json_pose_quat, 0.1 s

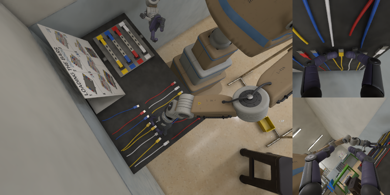R 372 -88 208, 27 86 43, 59 21 -78, 35, tips 0 -26 146, 0 26 147. L 566 293 5, 45 9 -89, -20 98 0, 18, tips 0 18 130, 0 -17 130. Base. Camera 629 321 860, -11 -22 -97, -91 42 0
{"right": {"position": [0.372, -0.088, 0.208], "rotation": [0.775, -0.530, -0.058, -0.340], "gripper": 0.035, "thumb": [0.000, -0.026, 0.146], "index": [0.000, 0.026, 0.147]}, "left": {"position": [0.566, 0.293, 0.005], "rotation": [0.233, -0.096, 0.967, 0.023], "gripper": 0.018, "thumb": [0.000, 0.018, 0.130], "index": [0.000, -0.017, 0.130]}, "base": [0.000, 0.000, 0.000]}

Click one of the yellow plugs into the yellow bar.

{"left": {"position": [0.567, 0.293, 0.003], "rotation": [0.234, -0.097, 0.967, 0.023], "gripper": 0.019}}
